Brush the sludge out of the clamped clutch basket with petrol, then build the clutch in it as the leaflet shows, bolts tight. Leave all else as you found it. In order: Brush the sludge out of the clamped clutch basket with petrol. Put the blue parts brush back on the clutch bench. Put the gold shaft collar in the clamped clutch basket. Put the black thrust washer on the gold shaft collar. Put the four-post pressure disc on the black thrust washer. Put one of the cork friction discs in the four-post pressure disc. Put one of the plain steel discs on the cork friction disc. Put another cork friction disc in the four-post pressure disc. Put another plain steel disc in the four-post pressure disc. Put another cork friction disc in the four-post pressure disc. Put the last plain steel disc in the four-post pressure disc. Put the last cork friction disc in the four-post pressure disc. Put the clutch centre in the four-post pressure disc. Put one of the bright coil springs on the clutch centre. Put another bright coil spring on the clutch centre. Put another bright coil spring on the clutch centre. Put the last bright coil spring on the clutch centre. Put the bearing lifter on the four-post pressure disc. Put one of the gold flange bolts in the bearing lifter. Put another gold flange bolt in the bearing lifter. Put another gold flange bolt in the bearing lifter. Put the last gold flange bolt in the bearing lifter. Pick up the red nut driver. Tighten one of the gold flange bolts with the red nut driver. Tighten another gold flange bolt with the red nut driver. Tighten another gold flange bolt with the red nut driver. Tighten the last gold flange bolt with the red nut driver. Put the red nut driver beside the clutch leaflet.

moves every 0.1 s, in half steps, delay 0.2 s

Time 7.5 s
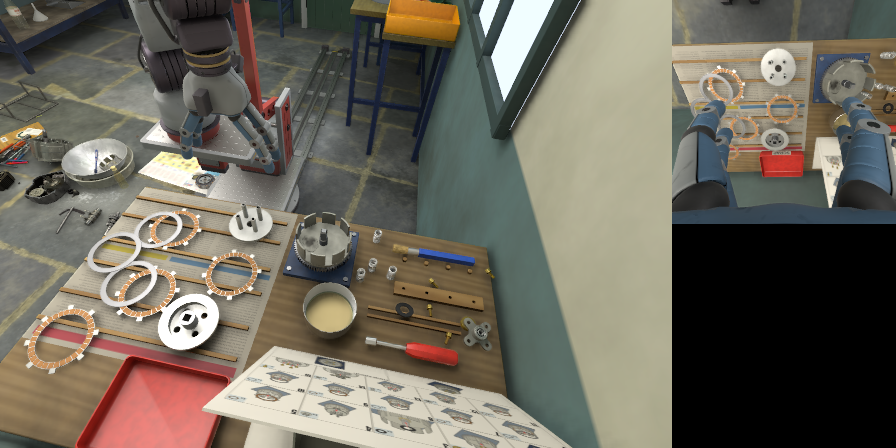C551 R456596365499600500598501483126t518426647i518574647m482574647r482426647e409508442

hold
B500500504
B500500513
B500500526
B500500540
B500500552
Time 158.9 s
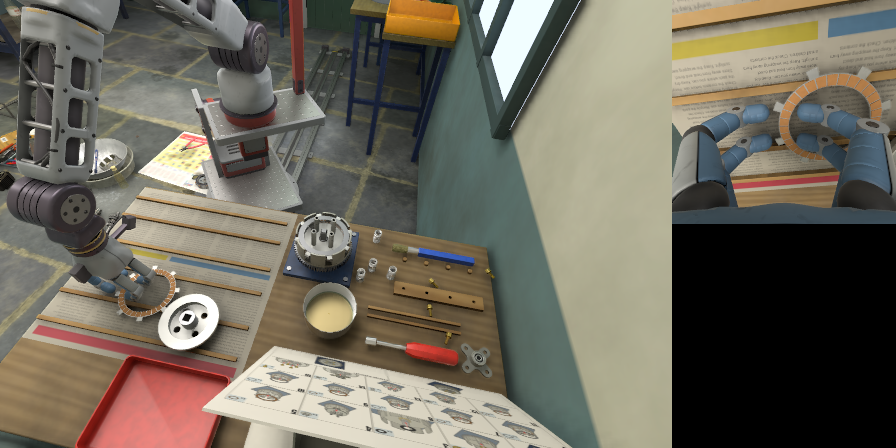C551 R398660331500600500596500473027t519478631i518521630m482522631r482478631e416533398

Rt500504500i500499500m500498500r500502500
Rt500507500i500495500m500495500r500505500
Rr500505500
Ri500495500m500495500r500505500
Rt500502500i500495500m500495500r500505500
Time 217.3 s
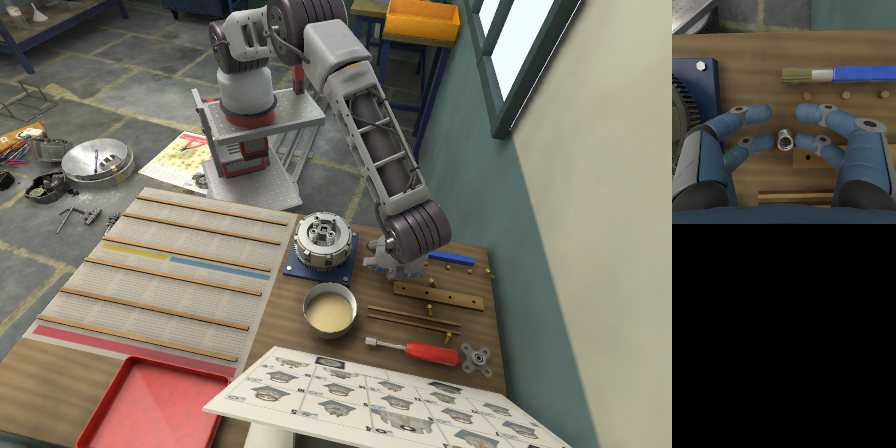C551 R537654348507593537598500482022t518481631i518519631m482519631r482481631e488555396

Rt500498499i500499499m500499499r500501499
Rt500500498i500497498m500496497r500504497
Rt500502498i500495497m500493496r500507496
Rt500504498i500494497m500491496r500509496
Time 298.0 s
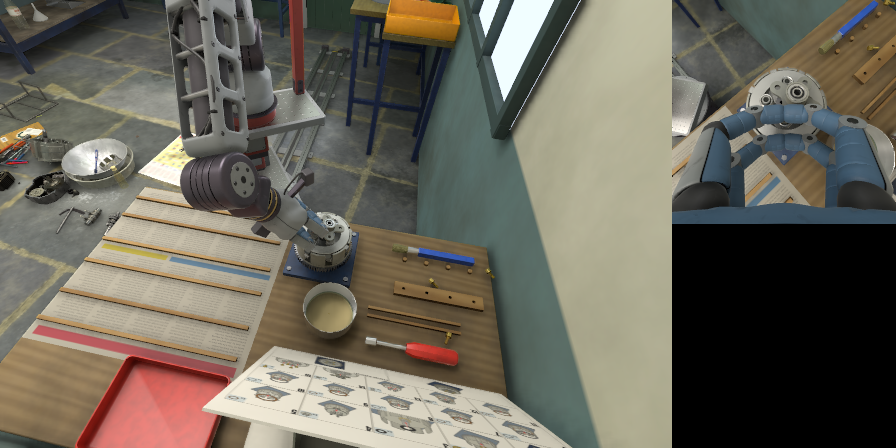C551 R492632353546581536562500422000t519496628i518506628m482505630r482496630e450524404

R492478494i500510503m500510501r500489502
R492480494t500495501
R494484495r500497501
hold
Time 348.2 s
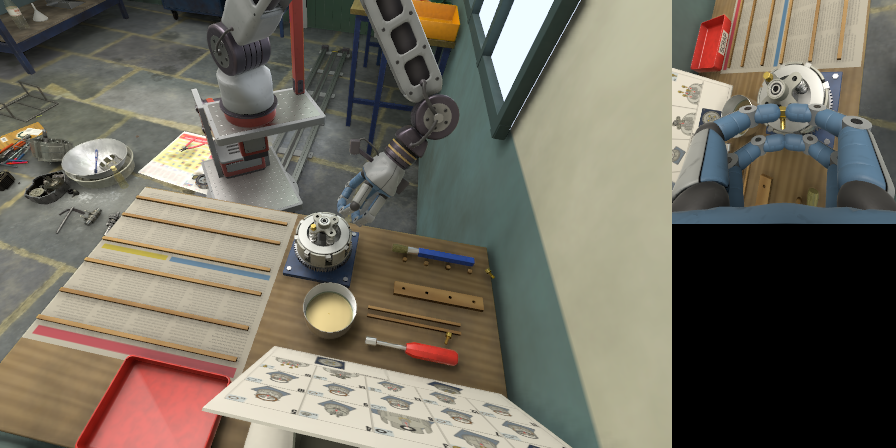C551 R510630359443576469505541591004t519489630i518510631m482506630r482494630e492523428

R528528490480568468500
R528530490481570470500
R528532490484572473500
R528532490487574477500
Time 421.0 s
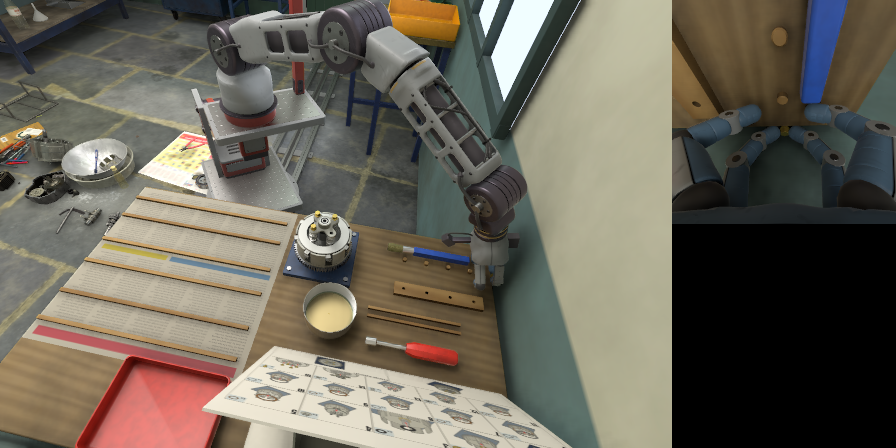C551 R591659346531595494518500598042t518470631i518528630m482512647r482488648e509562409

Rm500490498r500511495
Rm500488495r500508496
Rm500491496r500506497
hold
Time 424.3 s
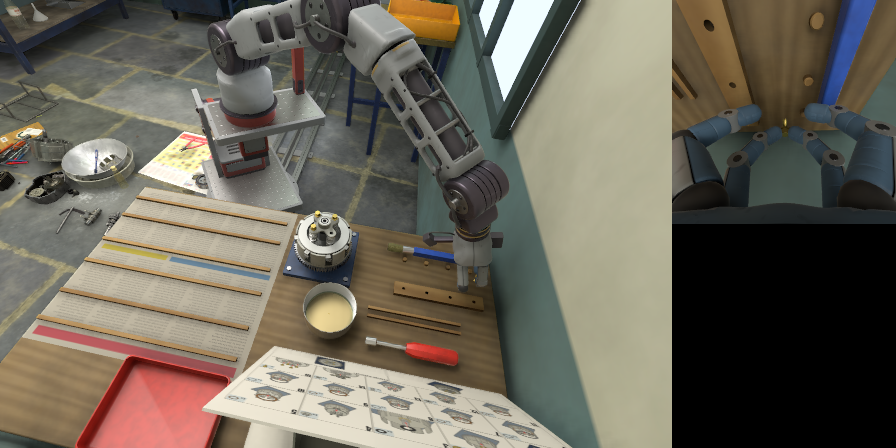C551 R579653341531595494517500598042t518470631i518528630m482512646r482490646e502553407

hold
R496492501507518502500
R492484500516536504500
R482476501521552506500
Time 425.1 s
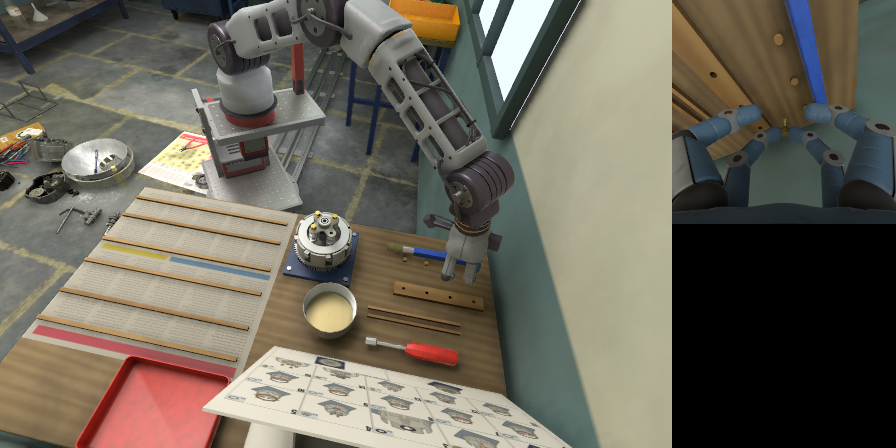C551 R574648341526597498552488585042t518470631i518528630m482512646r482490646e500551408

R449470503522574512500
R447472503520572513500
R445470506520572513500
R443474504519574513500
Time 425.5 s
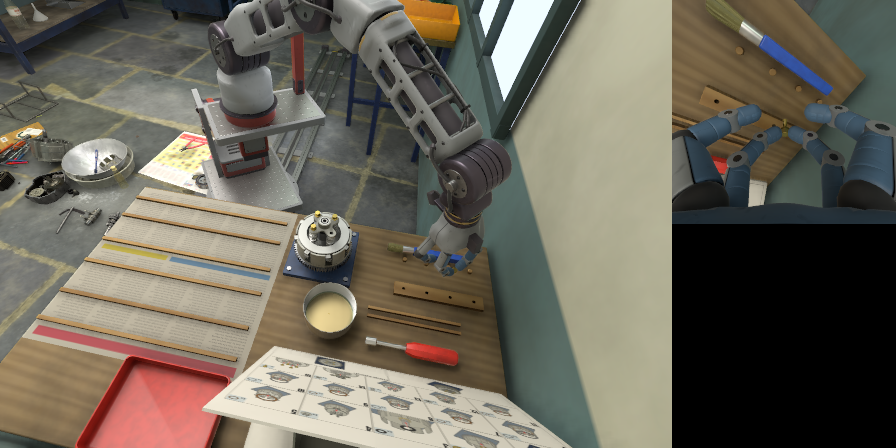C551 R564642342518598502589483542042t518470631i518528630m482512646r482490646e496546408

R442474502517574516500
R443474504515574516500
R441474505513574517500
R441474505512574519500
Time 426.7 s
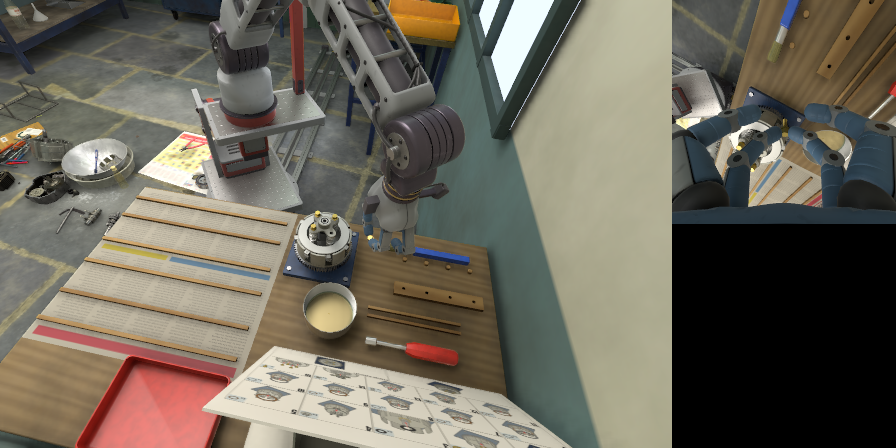C551 R524625346495598518523519405042t518470631i518528630m482512646r482490646e481531409

R451488504500572527500
R453492503498572528500
R457496502496572528500
R468504503496570528500
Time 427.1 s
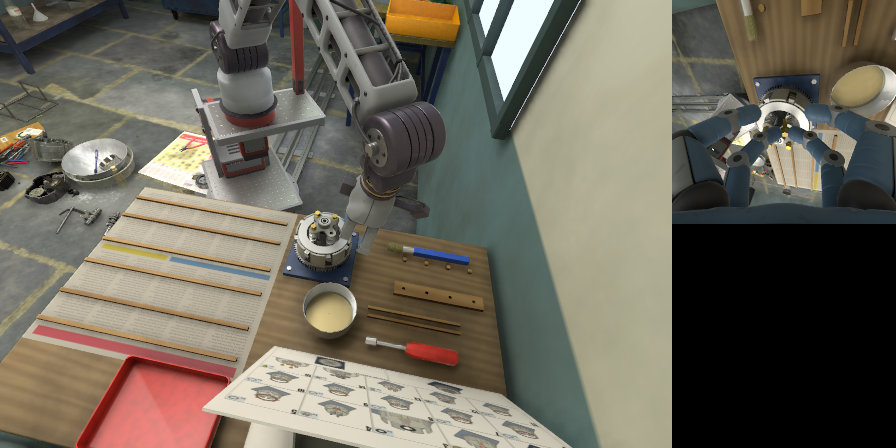C551 R512622347487596523467518407042t518470631i518528630m482512646r482490646e477529409

R476508503494564529500
R484516501496546522500
R494520500497526511500
R498516499498512507500
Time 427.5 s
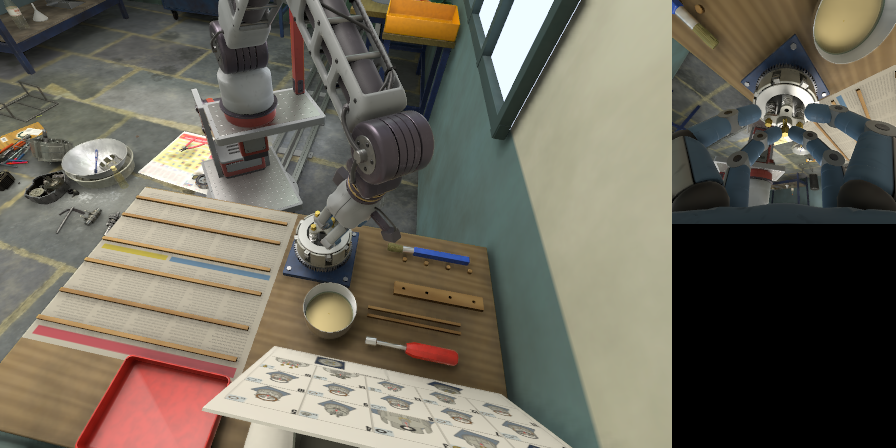C551 R506622347481594527428505431042t518470631i518528630m482512646r482490646e476530407

R500508500
R500504500500500500500
hold
R500500500
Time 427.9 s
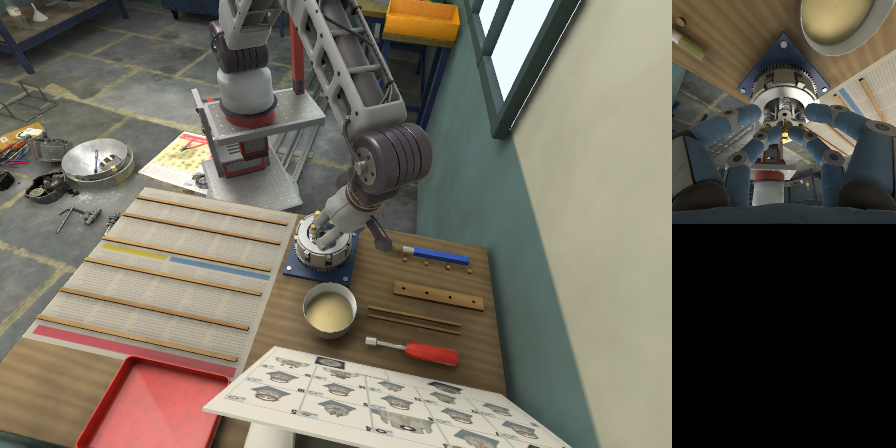C551 R505626347478593529419499441042t518470631i518528630m482512646r482490646e477532406

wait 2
R505502494
R508506491
R505508494
R498504501
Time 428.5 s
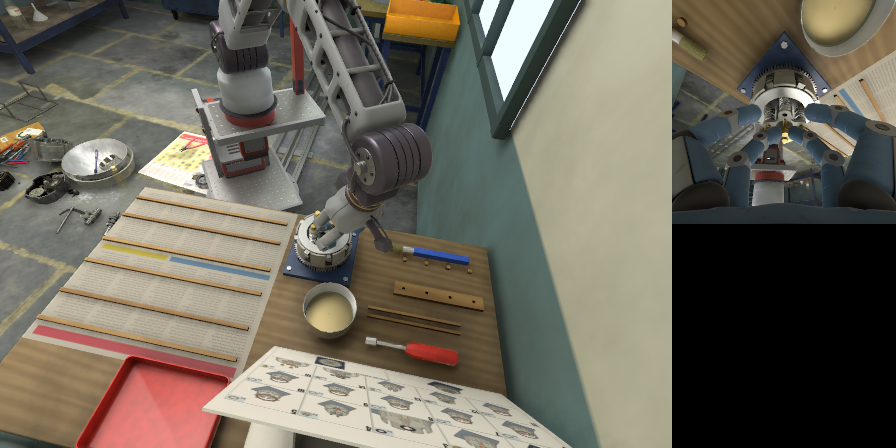C551 R505626347479593529419500441042t518470631i518528630m482512646r482490646e477532406

R497504503
R497504505
hold
hold
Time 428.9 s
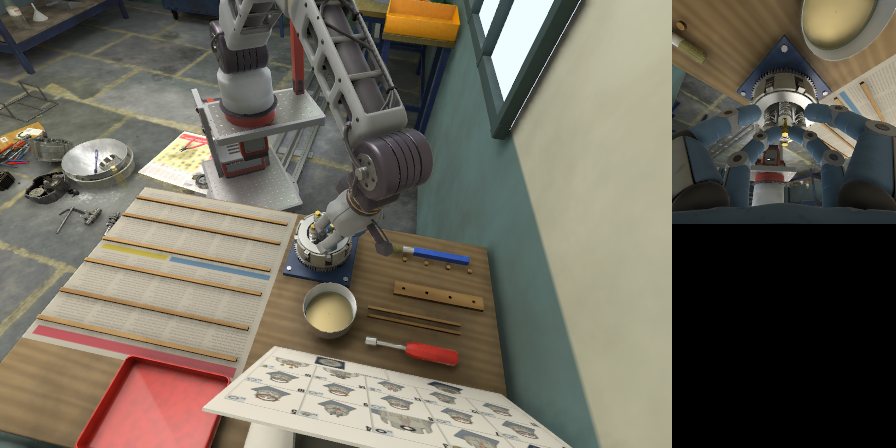C551 R506627347479593529419500441042t518470631i518528630m482512646r482490646e477533405

hold
R499502498
R501504498
R501504498
R500504500
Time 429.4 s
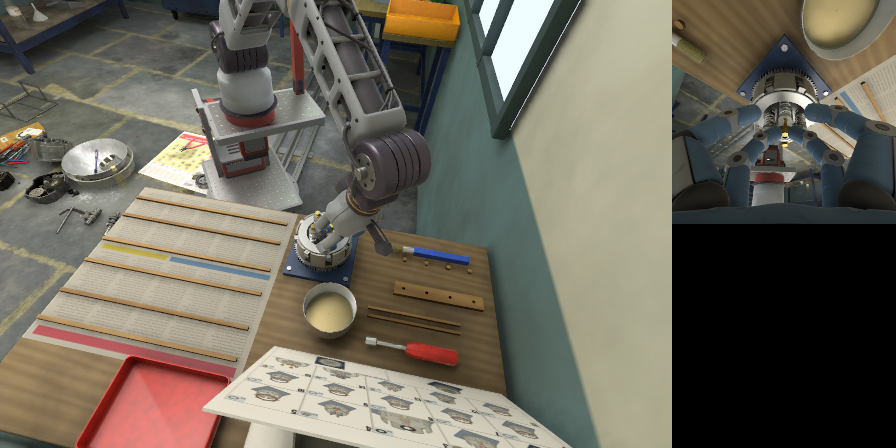C551 R505628347479593529419500441042t518470631i518528630m482512646r482490646e477533405

R500504500
hold
hold
hold
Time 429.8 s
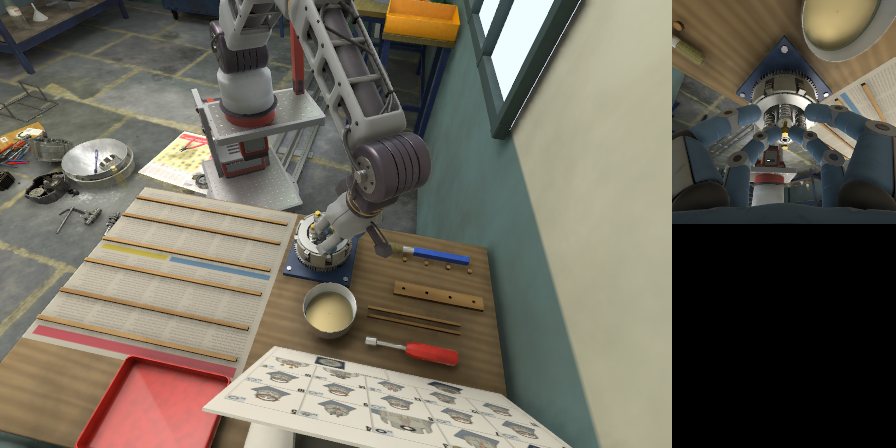C551 R505629347479593529419500441042t518470631i518528630m482512646r482490646e477533405

R499500502
R499502502
R499504502
R500506500
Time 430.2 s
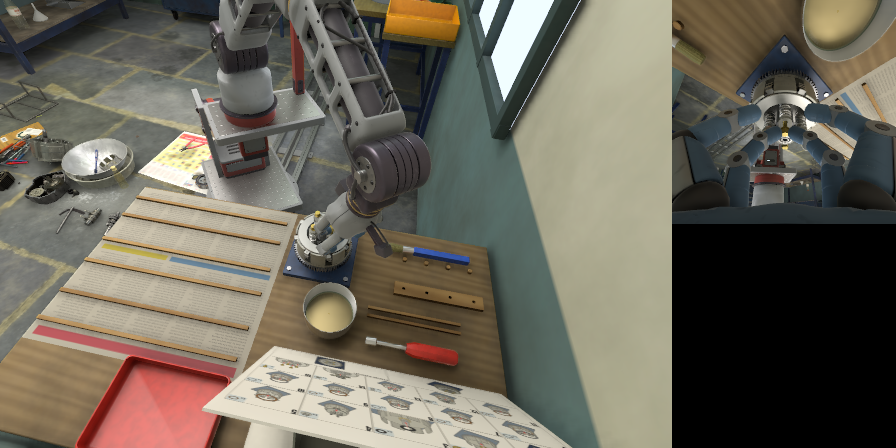C551 R505629347479593528419500441042t518470631i518528630m482512646r482490646e477533405

hold
hold
hold
R500502500
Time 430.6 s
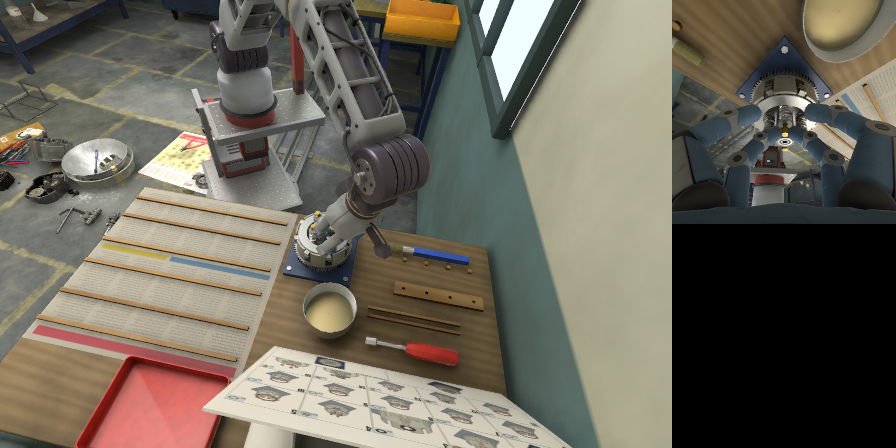C551 R505629347479593529419500441042t518470631i518528630m482512646r482490646e477533405

R500504500
R500504500
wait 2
R500500500500502500500m500507500r500492500
Rm500507499r500493499
hold
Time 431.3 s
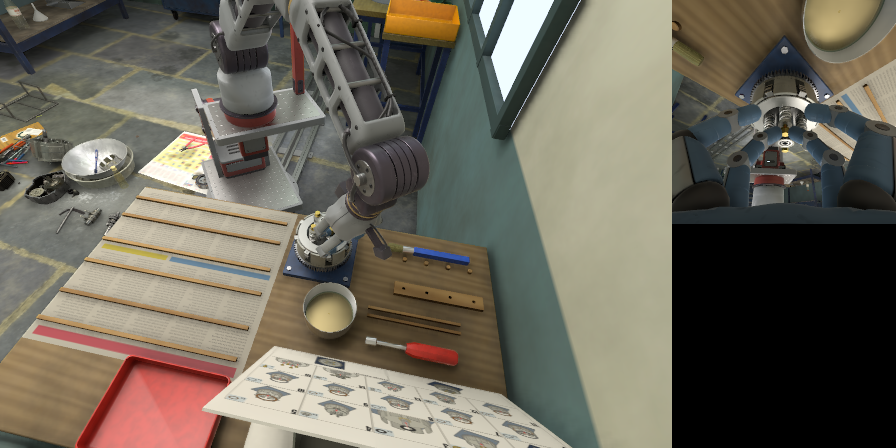C551 R505630347479593529419500441042t518470631i518528630m482512646r482490646e477534405

Rm500506500r500493500
Rm500503501r500496501
Rm500501501
hold
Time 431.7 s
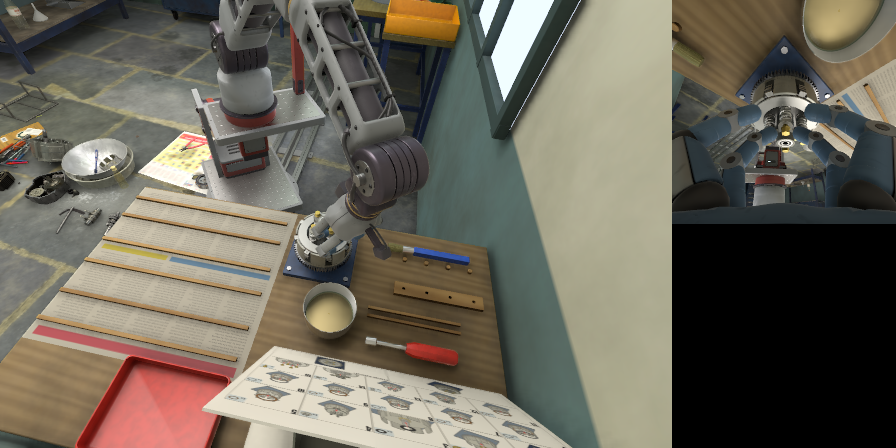C551 R505630347479593529419500442042t518470631i518528630m482519645r482483645e477534404

hold
hold
R503490495
R506478492
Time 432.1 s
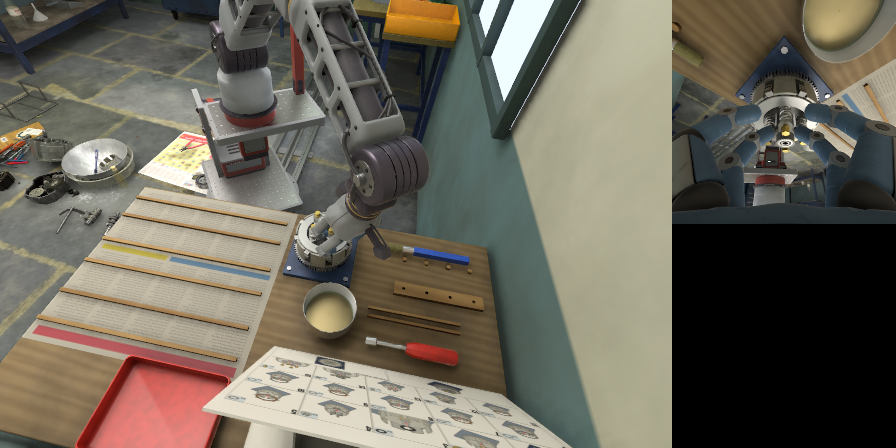C551 R505630347479593529419500442042t518470631i518528630m482520646r482480646e477534404

R506474492
R506478492
R505488494
R503494497
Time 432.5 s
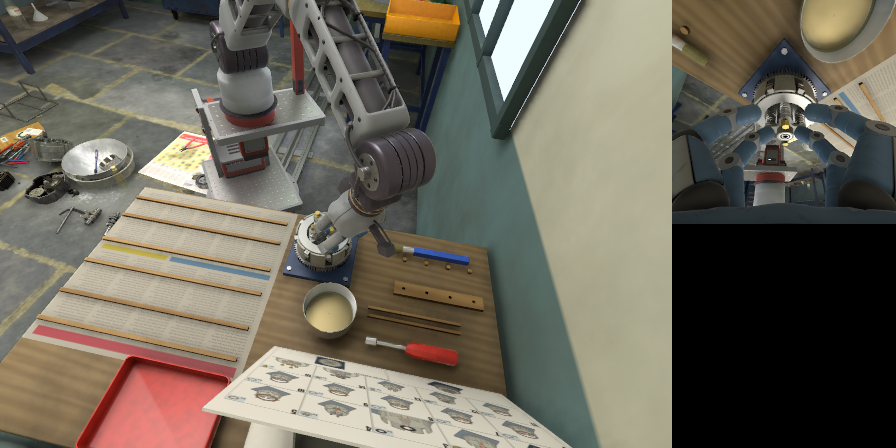C551 R506626346479593529419500442042t518470631i518528630m482520646r482480646e477534405

R500498500
hold
hold
hold
hold
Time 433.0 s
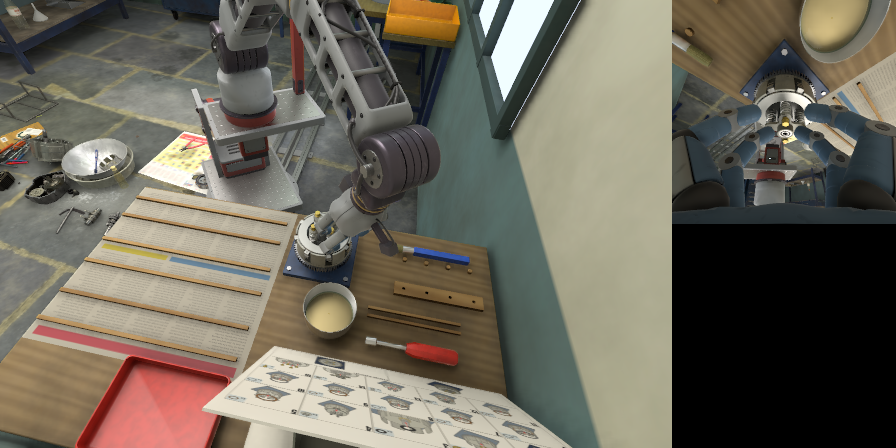C551 R507624345479593529419500442042t518470631i518528630m482520646r482480646e478534404

Rt500498502i500502502m500502501r500498501
Rt500488510i500511510m500515504r500485504
Rt500472516i500528517m500535505r500465505
Rt500463513i500534515m500546501r500453500
Rt500468505i500530507m500540496r500459496
Ri500521501
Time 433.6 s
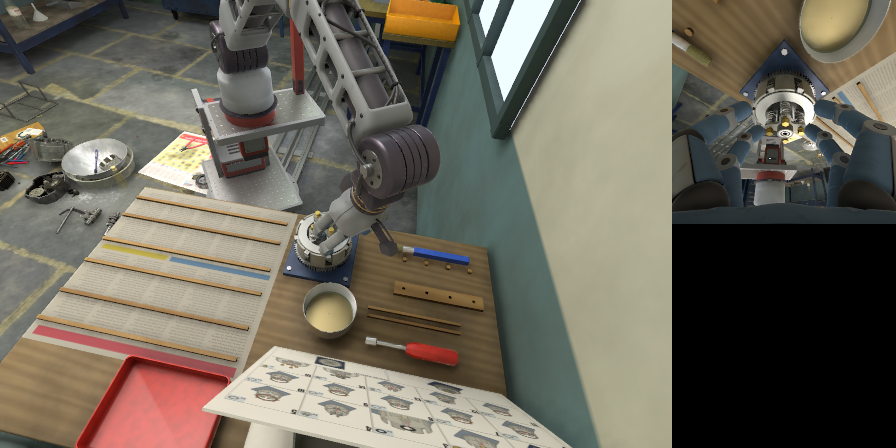C551 R507624345479593529419500442080t519451645i518547644m482541651r482459652e478534404

Rt500493499i500511499
Rt500498500
hold
R502498499499498498500t500505501i500499500m500499500r500501500
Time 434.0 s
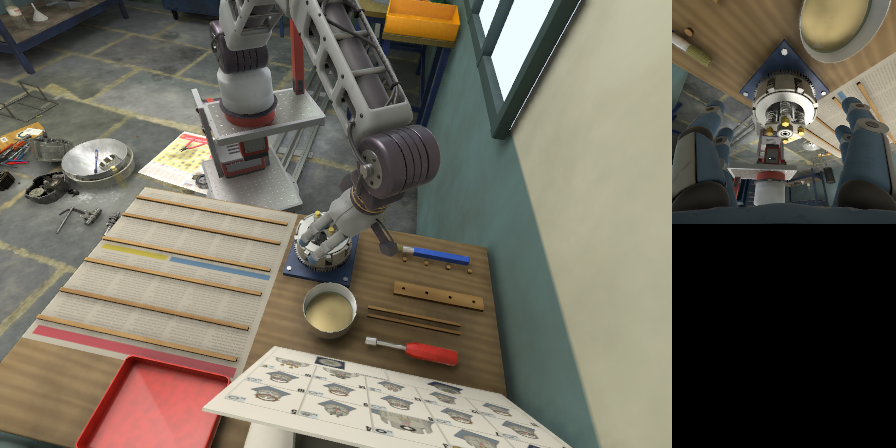C551 R507624345479593529419500442126t519426646i518574647m482573647r482426647e478534404

R507484494498494492500t500512500i500495500m500495500r500505500
R514472485495488483500t500512500i500492500m500491500r500508500
R538480466491480469500t500510499i500490499m500490500r500510499
R561498445487474462500t500507500i500490500m500489500r500510500
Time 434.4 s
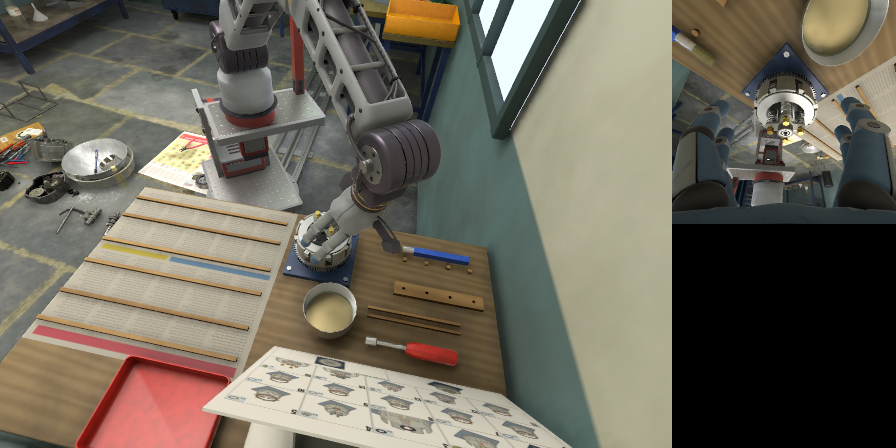C551 R508622344482595527421502439121t519434647i518571647m482570647r482429647e477533405

R573516435484474461500t500506500i500489500m500489500r500511500
R576522432485474463500t500504500i500489500m500489500r500511500
R576528432484476465500t500504500i500489500m500489500r500511500
R576532432482478468500t500505500i500489500m500489500r500511500
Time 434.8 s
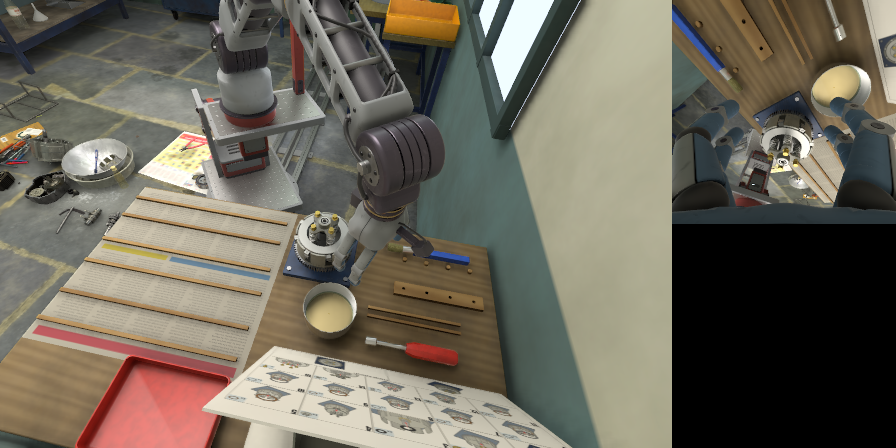C551 R521623332504599517436515425099t519443647i518558647m482556647r482442647e477535403

R576534434480478468500t500507500i500489500m500488500r500511500
R576540434481478470500t500508500i500489500m500488500r500511500
R575542436478478469500t500508500i500489500m500488500r500511500
R573546437476478469500t500508500i500488500m500488500r500512500
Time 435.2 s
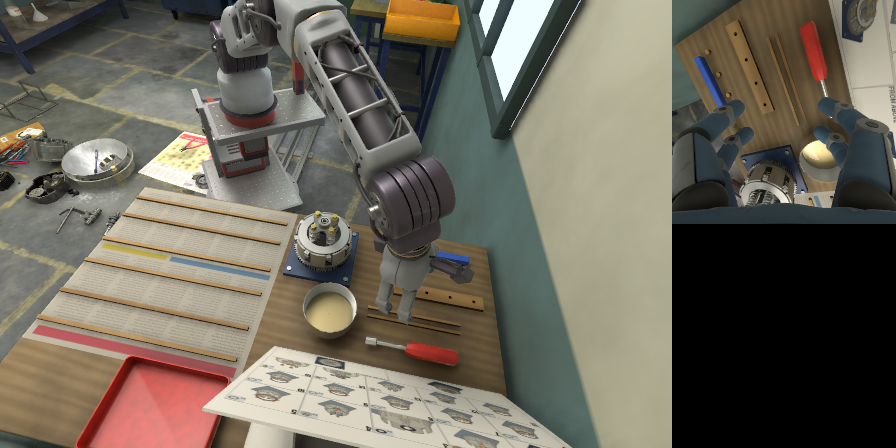C551 R538630317525597507454518413079t519450647i518545647m482543647r482455647e480548396

R569548438474478470500t500508500i500488500m500488500r500512500
R564554442472478469500t500508500i500489500m500495500r500511500
R546550457474482474500t500509500i500495500m500495500r500505500
R526540476480486481500t500510500i500496500m500497500r500504500
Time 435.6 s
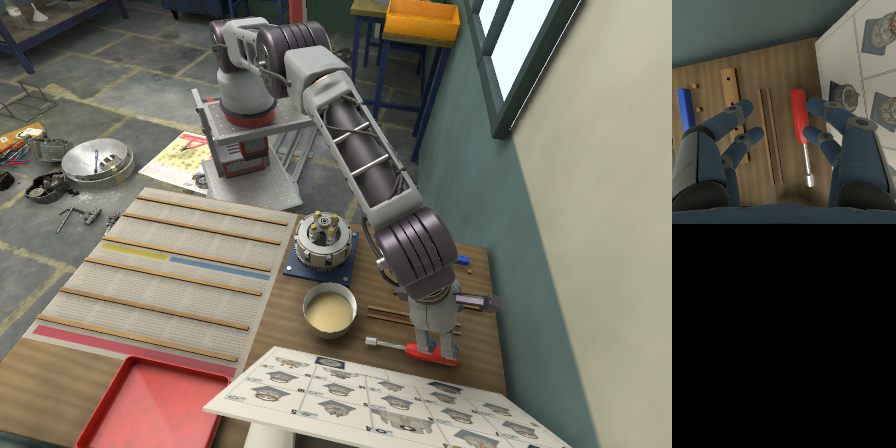C551 R554639303545589497473510404056t519460647i518532647m482530647r482468647e483566389

R514524490488492487500t500511500
R505514494494496493500t500506498i500488497m500489497r500512497
Rt500501500i500499500m500499500r500501500
R500502500t500502500
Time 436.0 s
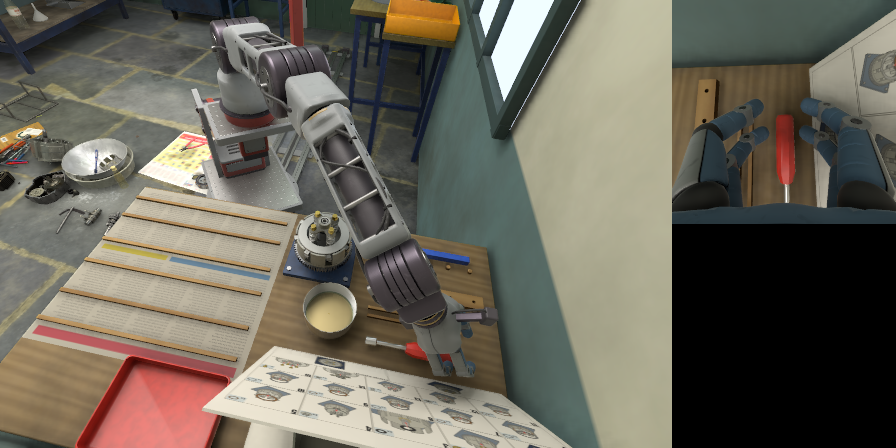C551 R560646298556582491483501402039t519472647i518526647m482526647r482474647e483574386

hold
hold
hold
R500514500500502500500
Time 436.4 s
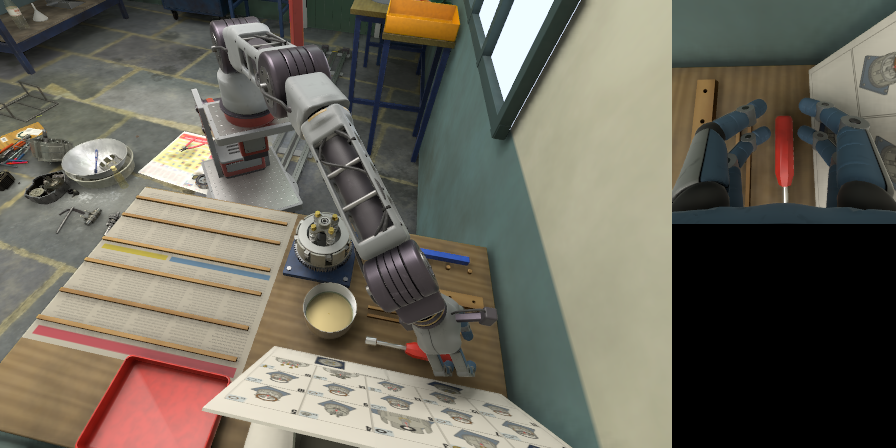C551 R560646298556582490483500401035t519474647i518525647m482525647r482475647e483574386

R500528500
R501534502
R500528500
R500518500
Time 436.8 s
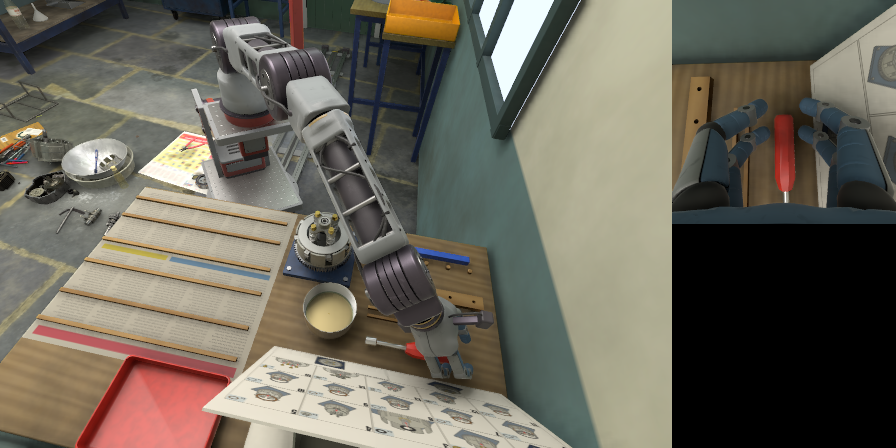C551 R560650298556582490482500402035t519475647i518525647m482525647r482475647e484575386

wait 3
Rt500502500i500498500m500498500r500502500
Rt500505500i500494500m500495500r500506500
hold
Rt500505500i500494500m500495500r500506500
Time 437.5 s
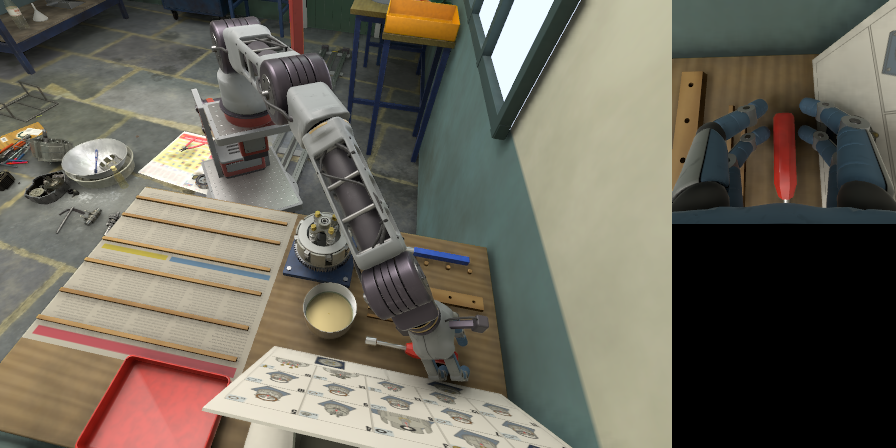C551 R560653298556582490482500402034t519475647i518525647m482525647r482475647e484577386

Rt500505500i500494500m500495500r500506500
Rt500505500i500494500m500499500r500501500
Rt500505500i500494499
Rt500505500i500494500m500500499r500500499
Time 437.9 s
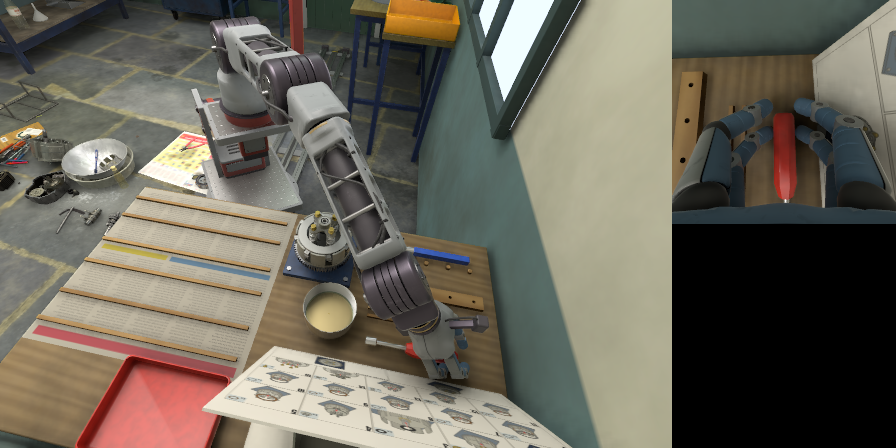C551 R560653298556582490482500402021t519481647i518519647m482521647r482480647e484577386

Rt500505500i500495500
Rt500505500i500495500
Rt500505500i500494500
Rt500505500i500495500
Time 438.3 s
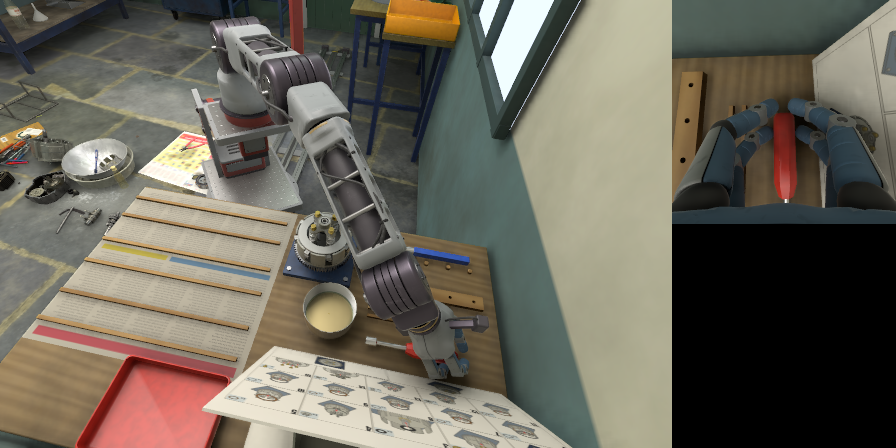C551 R560653298556582490482500402008t519488647i518512647m482521647r482479647e484577386

Rt500505500i500495500
Rt500501499i500498499m500497499r500503499
Rt500503497i500493496m500492497r500509497
Rt500502498i500494497m500493498r500507498
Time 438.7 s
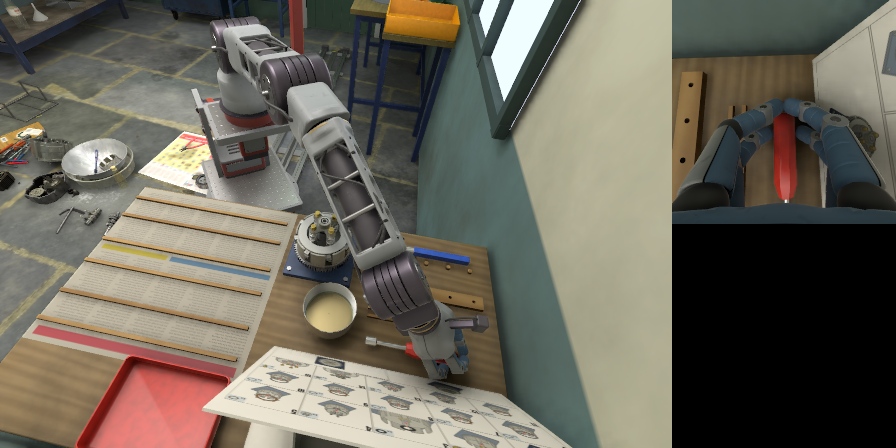C551 R560653298556582490482500402000t519493647i518507647m482522647r482479647e484577386

Rt500502499i500496498m500495499r500505499
Rr500505499
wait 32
R500496500
R496476501
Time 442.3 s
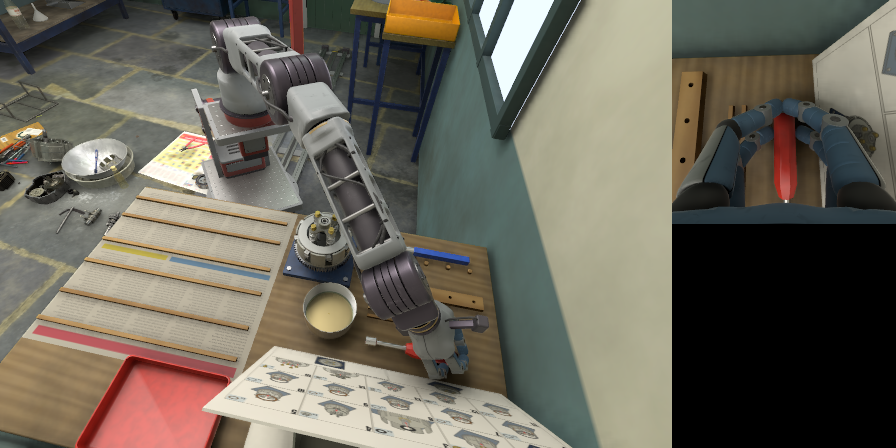C551 R560653298556582490482500402000t519492646i518505646m482521646r482480647e484577386

R492452500
R480428502
R468418505501500502500
R457414509502500508500
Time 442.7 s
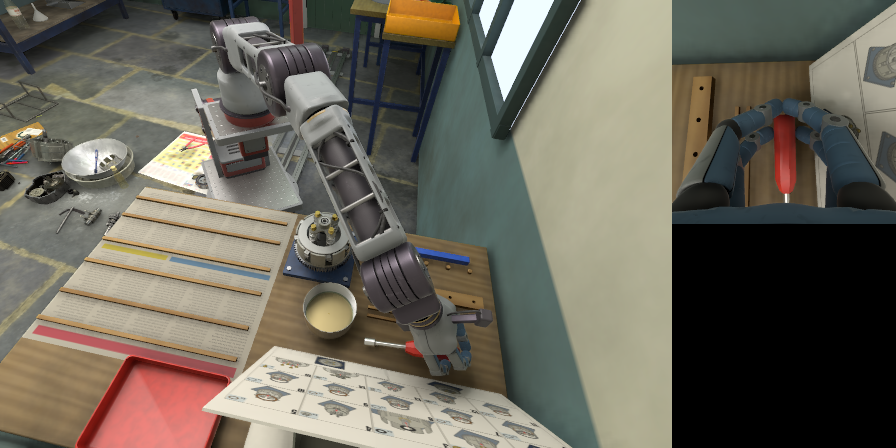C551 R559647298556582490482500402000t519492646i518505646m482521646r482481647e483573386

R446424509503500516500
R437432512504500522500
R433440513504500522500
R447442511503500518500
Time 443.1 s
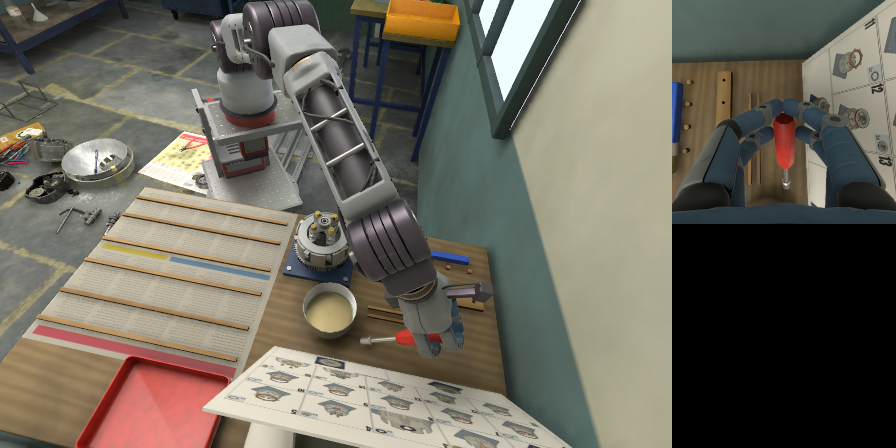C551 R550631300552585490482500402000t519492646i518505646m482521646r482481647e479558389

R465444510502498514500
R484464511500486521500
R495486510495476533500
R500502513493470540500
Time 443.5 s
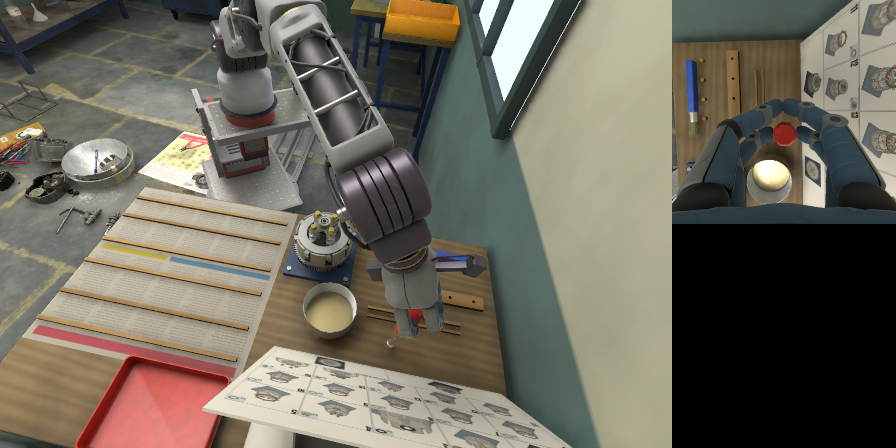C551 R538617303539592493484499401000t519492646i518505646m482521647r482481647e475549393

R498504515493468542500
R496506516493468542500
R497508518493468542500
R497508518492468542500
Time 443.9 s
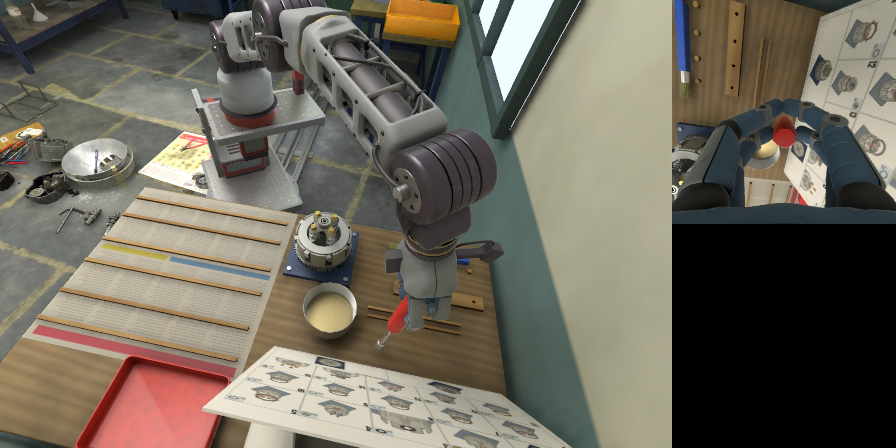C551 R536618306512599494507493400000t519492646i518505646m482521647r482481647e483556392

R497510518492468542500
R497508520493468542500
R497508518493470540500
R498508513495476533500
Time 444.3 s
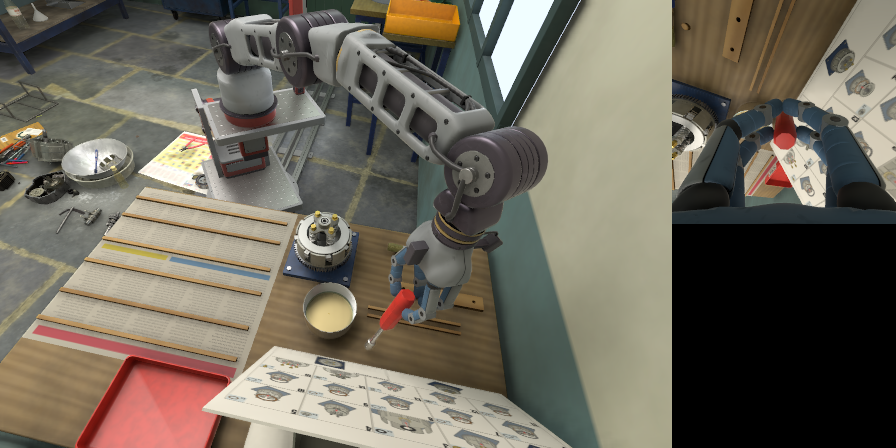C551 R535619309487599489530493405000t519492646i518505646m482521647r482481647e492563394

R497504511497482524500
R498508507498490513500
hold
hold
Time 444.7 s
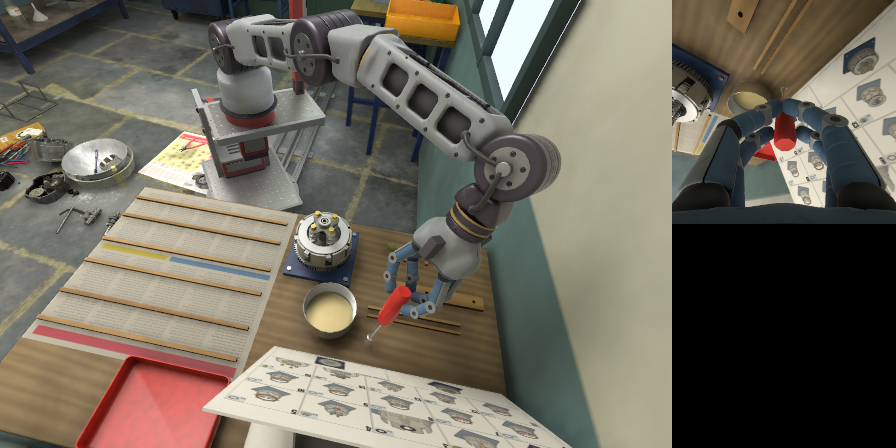C551 R533621312466592481549500413000t519492646i518505646m482521647r482481647e498564398

R500500500501500502500
hold
R502500499500500500500
hold
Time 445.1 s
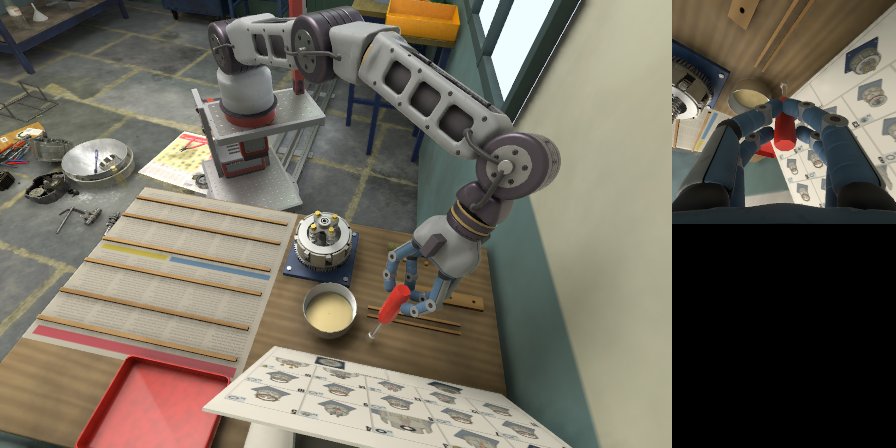C551 R533620312465591480550500413000t519492646i518505646m482521647r482481647e498563399

R500500500
hold
hold
hold
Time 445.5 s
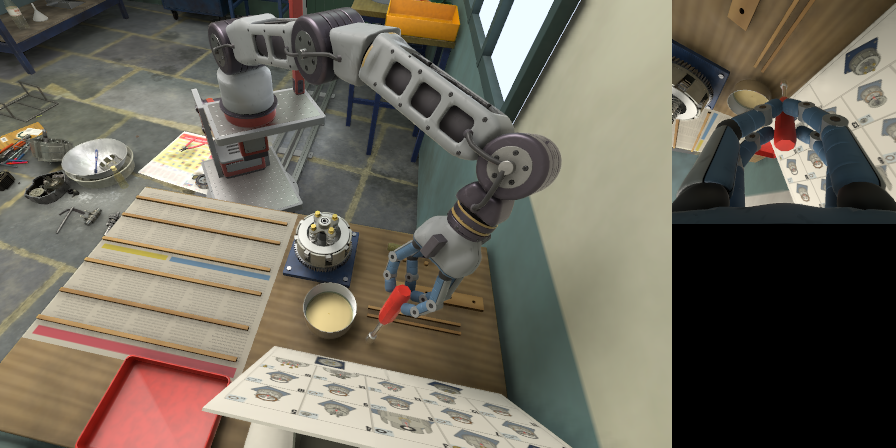C551 R533621312465591480549500413000t519492646i518505646m482521647r482481647e498563399

hold
hold
hold
hold
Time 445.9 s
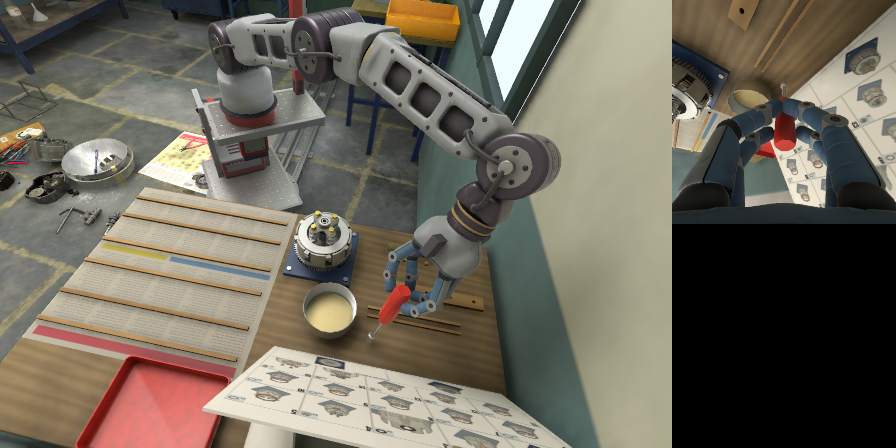C551 R533620312465591480549500413000t519492646i518505646m482521647r482481647e498563399

hold
hold
hold
hold
